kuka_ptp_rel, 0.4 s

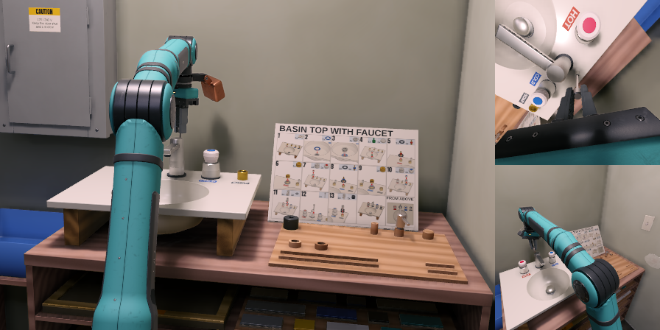R joints 2 18 65 0 96 45, 835 -31 1069, 0 0 -100, 73 68 0, 14. Base. Camera -841 -192 1328, 98 -2 -21, -2 -100 3

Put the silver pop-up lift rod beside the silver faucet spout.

PTP_REL {A1 0.29, A2 0.55, A3 -0.29, A4 1.25, A5 0.99, A6 -0.14}
GRIP(7.8)
